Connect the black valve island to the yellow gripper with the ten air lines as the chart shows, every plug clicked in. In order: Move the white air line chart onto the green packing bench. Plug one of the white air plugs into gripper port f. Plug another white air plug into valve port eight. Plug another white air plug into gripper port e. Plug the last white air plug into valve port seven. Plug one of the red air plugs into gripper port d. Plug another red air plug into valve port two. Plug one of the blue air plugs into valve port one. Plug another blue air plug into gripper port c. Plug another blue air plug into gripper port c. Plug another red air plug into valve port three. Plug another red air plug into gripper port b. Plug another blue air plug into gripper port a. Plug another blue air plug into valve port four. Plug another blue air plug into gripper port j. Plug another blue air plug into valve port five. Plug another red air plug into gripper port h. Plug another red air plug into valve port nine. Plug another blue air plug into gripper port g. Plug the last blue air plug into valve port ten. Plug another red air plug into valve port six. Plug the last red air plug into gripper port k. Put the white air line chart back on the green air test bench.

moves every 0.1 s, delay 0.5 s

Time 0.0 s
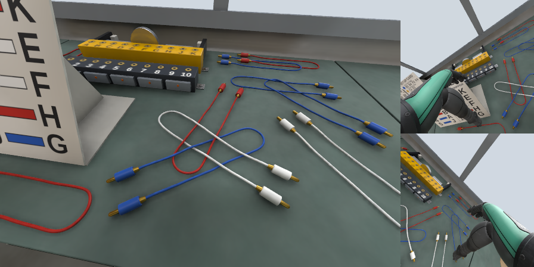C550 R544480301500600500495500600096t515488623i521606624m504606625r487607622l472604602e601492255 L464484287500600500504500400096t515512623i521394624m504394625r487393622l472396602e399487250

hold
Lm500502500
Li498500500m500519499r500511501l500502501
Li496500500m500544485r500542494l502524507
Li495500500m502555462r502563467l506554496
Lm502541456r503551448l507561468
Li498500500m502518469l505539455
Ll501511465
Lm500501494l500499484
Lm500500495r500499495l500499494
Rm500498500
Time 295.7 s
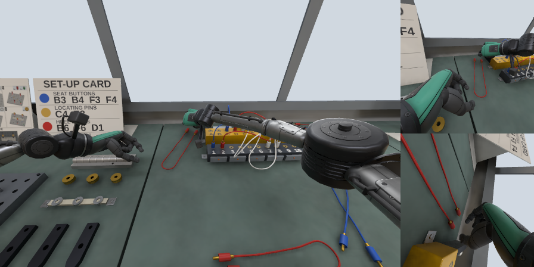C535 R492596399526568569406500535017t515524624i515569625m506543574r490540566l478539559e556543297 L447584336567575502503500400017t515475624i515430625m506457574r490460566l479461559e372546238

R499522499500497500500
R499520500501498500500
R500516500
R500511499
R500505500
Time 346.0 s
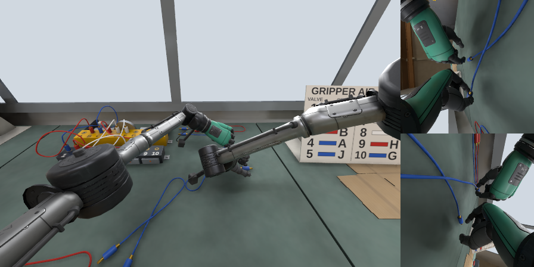C535 R539600336575566498502502600017t515524624i515569625m507544574r490540567l478539559e568516291 L527597370554567551431499573003t515465625i516440626m507455563r490457556l478458551e453553290

hold
Lt501492498
L500500500
hold
hold
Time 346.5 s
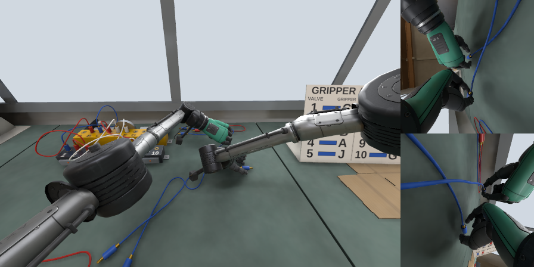C535 R539606342575566497502502600017t515524624i515569625m507544574r490540567l478539559e568522293 L526597372554567552431499573003t515465625i515440626m507455564r490457557l479458552e463549288

R500501499
Rt501504500i500496500
hold
Rt501504500i500495500
Rt501504500i501495500
Rt501504500i501494500
Rt501504500i501494500
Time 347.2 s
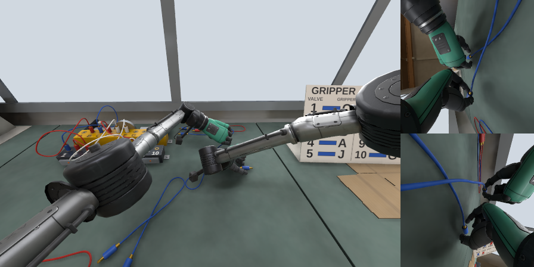C535 R539606342575566498502501600017t514525624i515569625m507544574r490540567l478539559e567523294 L526597372554567552431499573003t515465625i516440626m507455564r490457557l479458552e463549289

R500501499t501504500i501493500
Rt500504500i501492499
Rt500504500i501491499
Rt500504500i501492499
Rt501503499i501494498r500500499
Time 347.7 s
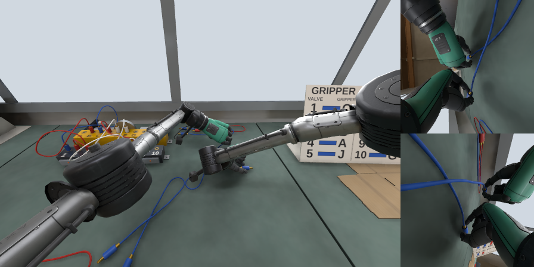C535 R539606342575566498502501600009t514530624i515565626m507544574r490540567l478539559e567523294 L526596372554567552431499573003t515465625i516440626m507455564r490457557l479458552e463549289

R501500499t501509497i502488496m500500497r500500498l501500498 L500500500500499500500e497501500
R501496499499498500500t502515494i503483493r500500497 L499503501500498500500e481507503
R502489499499496500500m500500497r500500497l501500497 L497504500500496500500e463514505
R504484499500493500500t501511496i502489496m500500497r500500497e519493494 L495503498500492500500t501491497i501509497e447516505
R506480500500490500500t501507498i501494498m500500497r500500497l500500498e527494491 L493494497501489500500t502489497i502511497
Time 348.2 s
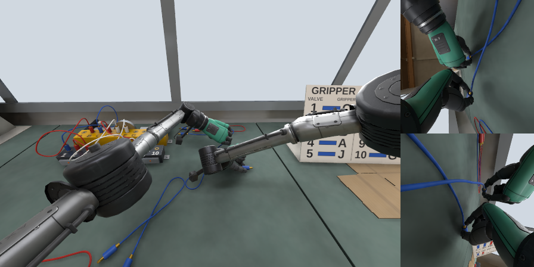C535 R539606342575566498502501600003t515534625i515560627m507544575r490540566l478539559e567523294 L526596372554567552431499573003t515465625i516440626m507455564r490457557l479458552e463549289

R508480500500487500500t500509498i501492498m500500497r500500497l500500498e528493489 L492492494500487500500t502487496i502513496m500500499
R509477501500483500500t501507498i501493498m500500497r500500497l500500498e535491484 L491483493501481500500t501488497i502512497r500500499l500500499
R512477500500479500500m500500497l500501498e546498478 L489476490501476500500t500492498i501508498
R512478501500480501500t501508498m500500497r500501498l500501498e546502476 L490475488500477499500t501491497i502509497
R510484501500483501500t501510497i502491497m500500497e537506478 L493482488500481498500
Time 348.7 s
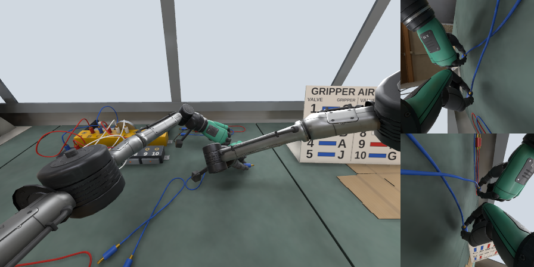C535 R540601342575566504494501600002t515534624i516558625m507544570r490540562l479539556e571520292 L524598372548567556425499566003t515465624i516440626m507455564r490457557l479458552e449553290

R508488503500486500500t501511496i502489496m500500497r499501498l500501498e530507480 L495486490500484499500t501489496i501511496e490479499
R508489503500487500500t501513496i502488496m500501498e527509480 L495487491500485500500t501488496i501512496e496454497
R508489503500487500500t501511497i501489497m500501498r499501498e525507479 L494488491499485499500t502486496i502514496e502445497
R509490503500486500500t501509497i501491497l500501499 L493488491498485499500t501488496i502512496e498466495
R508489504500486500500t500506499i501493498r500502499 L496488490498484499500t501486496i502514496e494495497
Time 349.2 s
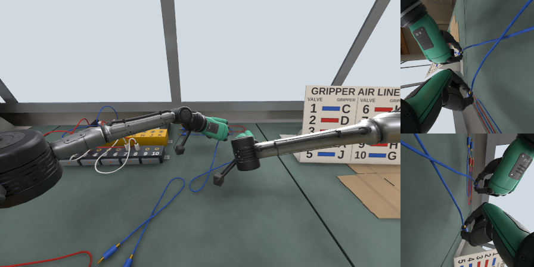C535 R545590344568567530459501591003t515534624i516559626m507544565r491540559l479540553e595519280 L517588368522566572405498531003t515465624i516440626m507455563r490457556l478458551e422541289

R507490504500486500500t500508498i501492497m500500501 L494488491498483499500i502515495e493502498
R507486505498487503500t500507498i501493498r500501500l500500501e521511476 L493482492495481497500t501491497i502510497
R507479505496488506500r500500501 L494474491490478494500t501492498i501509497
R505474503493495511500t501508497i501492497 L495470490485477492500
R499469501490503515500 L495469491482478490500t501490497i501510497r500500501l500500501
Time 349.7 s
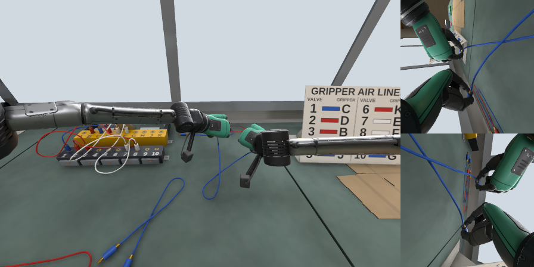C535 R548584346559567544439501579003t515534624i516559626m507545563r490541556l478542551e606522271 L514582363505567574400499507002t515465624i516440626m507455563r490457556l478458551e420525288

R494468499487509517500t501507498i501493498 L494468494480479489500t501491497i501509497
R492467498486512518500 L494469495480479488500i501508497m499500501
R492467497485513519500l501499500 L495469494480479488500
R492467497485513519500m500499501e494486503 L495469493480479489500
R492468497485513519500e493486504 L494470493480479488500e504487497
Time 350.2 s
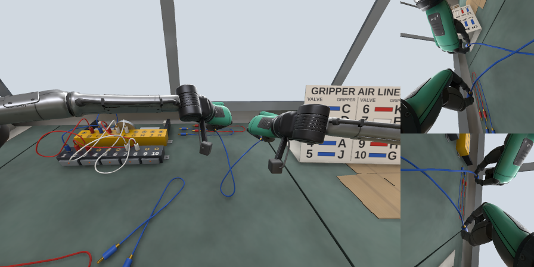C535 R550573348541579545428498569003t515534624i516559625m507545564r490542557l478542552e615523259 L510569357485582556407507465003t515466625i516441626m507455563r490457556l478458551e418521286

R492469496485513519500 L492473493481479487500
R491474495486513520500 L490479491484480485500
R489482494488513520500 L488487488486480483500
R487490493490513521500 L486493485488479482500
R486496491492513522500 L484498482490478481500
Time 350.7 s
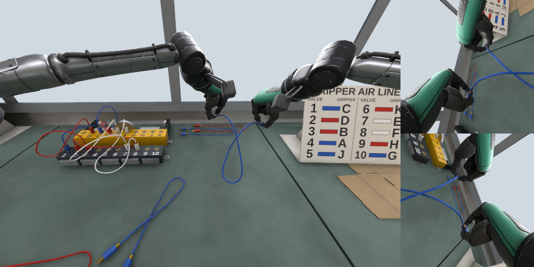C535 R545556346517597514447497585003t515534624i516559626m507544564r490542557l478541552e612517261 L507554353491598516429506429003t515465624i516440626m506455564r490457557l478458552e421516285

R485500489493513522500 L485500482492478479500e465506484
R486501489494513523500e510509488 L486501483493479479500e465506483
R488501491495513522500 L487501485494480479500e470508481
R491500493496512521500 L490501487496481480500
R494502494497510517500 L493502490497484484500
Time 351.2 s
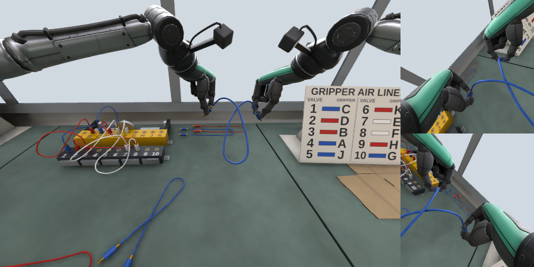C535 R538548342484599494467500594003t515534624i516559626m507544564r490542557l478541552e611517261 L502547346518598495459502409003t515465624i516440626m506455564r490457557l478458552e414516282

R497501496499507512500 L496501494498489489500
R498501498499503506500 L498500497499495494500
R499500499500501502500
hold
hold
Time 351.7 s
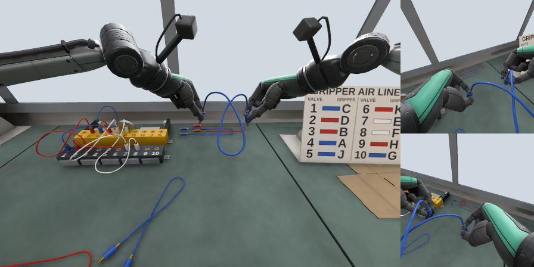C535 R530548337446584493490501600003t515534624i516559626m507544564r490542557l478541552e617522255 L497547338555584499497501400003t515465624i516440626m506455564r490457557l478458552e397519273

hold
hold
B500501500
L500500500500499500500 B500508500
B500520500
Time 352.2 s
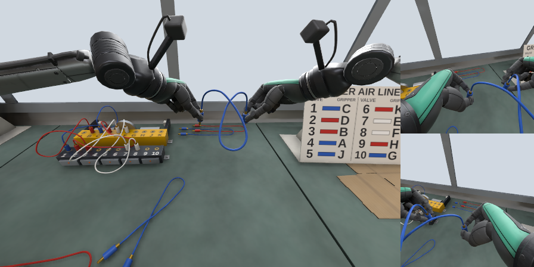C535 R529548336439579496495501600003t515534624i516559626m507544564r490542557l478541552e618524253 L497547337561579502504500400003t515465624i516440626m506455564r490457557l478458552e393521271

R497499500 L496500499500500500500 B500532500
B500543500
L495499500 B500551500
B501556499
B501559499
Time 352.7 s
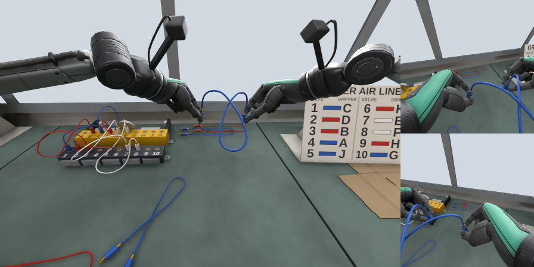C535 R529548336438579496495501600003t515534624i516559626m507544564r490542557l478541552e617524252 L496547337561580503505500400003t515465624i516440626m506455564r490457557l478458552e392521271

B500560500
B500557500
B500551500
B500543500
B500532500
